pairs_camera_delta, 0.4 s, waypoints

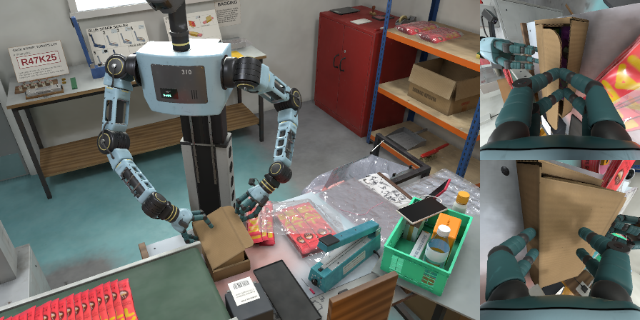R -137 264 1486, 72 49 49, 59 -81 -4, 61, tips 19 -43 131, 19 34 131, -19 35 130, -19 -44 131. L 2 206 1512, -68 73 12, 62 47 63, 0, tips 18 4 130, 19 -5 129, -19 0 128, -19 11 132. Base. Camera 1114, -5 -83 -56

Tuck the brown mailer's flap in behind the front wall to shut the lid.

R: position x=+7 y=-2 z=+3 rotation rx=-0.8 ry=-0.8 rz=+1.2 grip=+4 thumb thumb_x=+0 thumb_y=+0 thumb_z=+0 index index_x=+0 index_y=+5 index_z=+0 middle middle_x=+0 middle_y=+4 middle_z=+1 ring ring_x=+0 ring_y=+3 ring_z=+1 | L: position x=-12 y=+12 z=+2 rotation rx=-4.3 ry=-4.7 rz=+7.5 thumb thumb_x=+0 thumb_y=-3 thumb_z=-1 index index_x=+0 index_y=+5 index_z=-2 middle middle_x=+0 middle_y=+2 middle_z=-1 ring ring_x=+0 ring_y=-12 ring_z=-5
